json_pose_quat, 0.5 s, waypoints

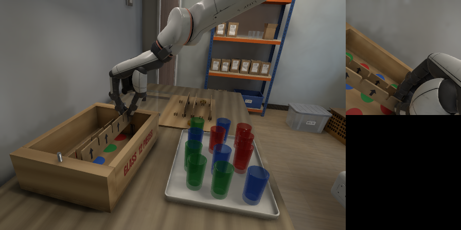R 736 -296 116, 9 1 -100, 96 -25 8, 0, tips 21 57 176, 33 76 178, 8 76 177, -14 60 80, -31 60 72. Base. Camera 626 284 376, -5 -91 -42, -100 3 6
{"arm": {"position": [0.736, -0.296, 0.116], "rotation": [0.025, 0.790, 0.611, 0.037], "gripper": 0.000, "thumb": [0.021, 0.057, 0.176], "index": [0.033, 0.076, 0.178], "middle": [0.008, 0.076, 0.177], "ring": [-0.014, 0.060, 0.080], "little": [-0.031, 0.060, 0.072]}, "base": [0.000, 0.000, 0.000]}

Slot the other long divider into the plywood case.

{"arm": {"position": [0.734, -0.295, 0.108], "rotation": [0.027, 0.798, 0.601, 0.033], "thumb": [0.022, 0.072, 0.171], "index": [0.032, 0.068, 0.175], "middle": [0.008, 0.070, 0.175], "ring": [-0.014, 0.061, 0.079], "little": [-0.031, 0.059, 0.072]}}
